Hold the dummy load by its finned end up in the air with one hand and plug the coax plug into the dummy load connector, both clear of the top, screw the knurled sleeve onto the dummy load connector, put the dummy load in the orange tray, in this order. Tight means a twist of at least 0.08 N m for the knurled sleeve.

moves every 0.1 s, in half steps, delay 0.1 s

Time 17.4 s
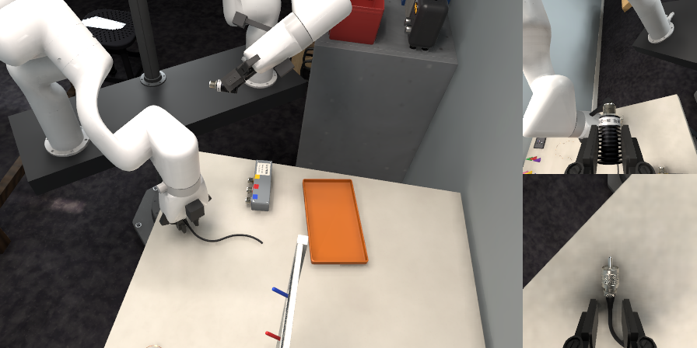C551 R464711383497600504580500560026e388601434 L488645431422553467512565575024e504590551

R500508500
R500504500500500500500
hold
hold
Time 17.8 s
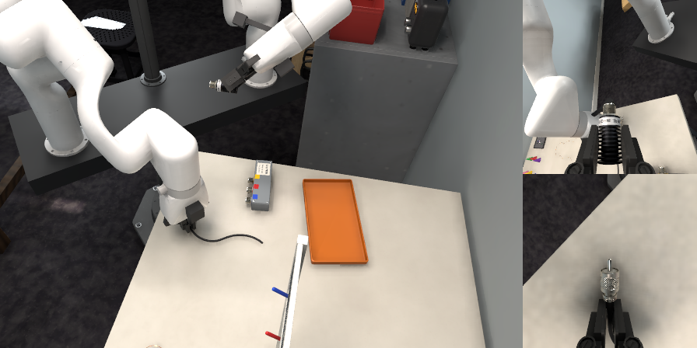C551 R464712383497600504580500560008e388601434 L488644431422553467512565575024e504590551

hold
R498484501
R498464504
R492428514502506499500
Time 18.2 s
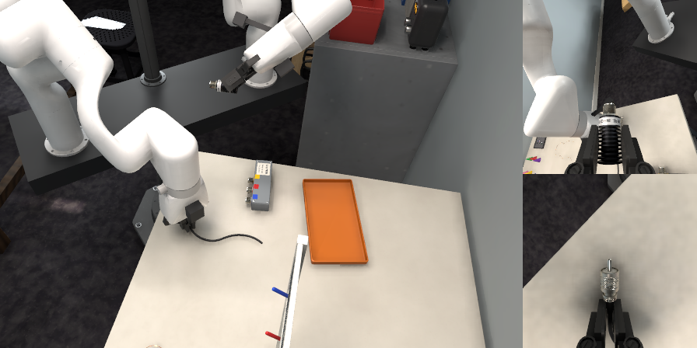C551 R464709384497600504580500560008e387600435 L488645431422553467512565575024e504590551

R486404530504516500500
R478398540510532501500
R477410545515546502500
R475428546521556503500
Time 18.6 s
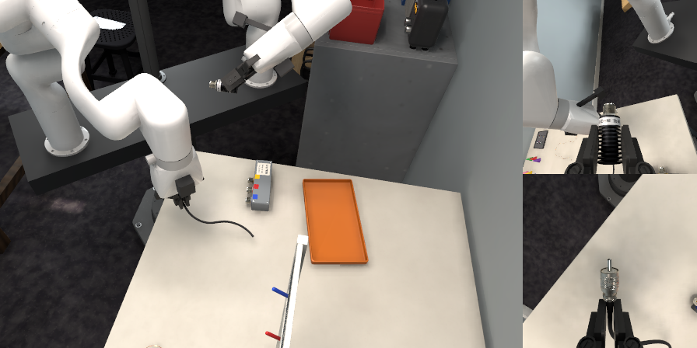C551 R460691391499600510590497543008e381594445 L488644431422553467512565575024e504590551

R477432545521558503500
R478440544522560505500
R477446543521560508500
R480450543522560509500
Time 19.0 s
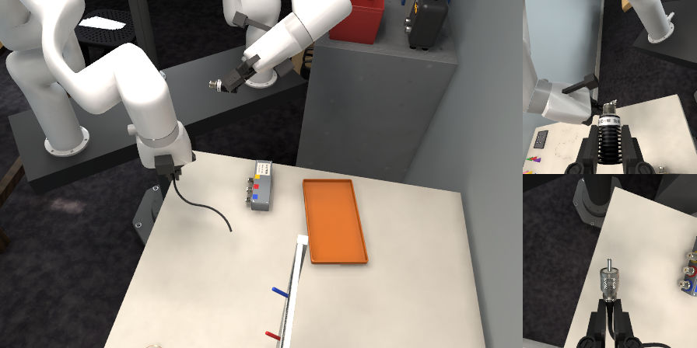C551 R456679399502597522600496505008e376592453 L488644431422553467512565575024e504590551

R480452543524560511500
R479454542525560513500
R481456541527558516500
R482458542526558519500
